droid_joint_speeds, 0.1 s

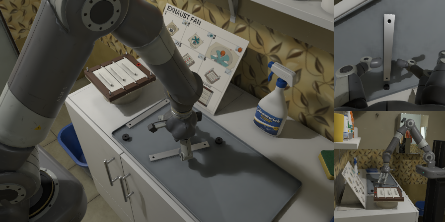R joints 30 30 18 122 -19 32 -71, 502 -96 35, 4 6 -100, 55 83 7, 34, tips 0 -30 158, 30 124 157, 0 28 160, -30 125 157. Torso joints 782. Camera 26 -464 809, 53 47 -71, 65 -76 -2

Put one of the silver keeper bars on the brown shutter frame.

[-0.05, 0.14, -0.06, -0.02, -0.02, -0.14, 0.08, 0.78, 0.000, 0.000, 0.000, 0.000, 0.000, 0.000, 0.000, 0.000, 0.000, 0.000, 0.000, 0.000, 0.000]
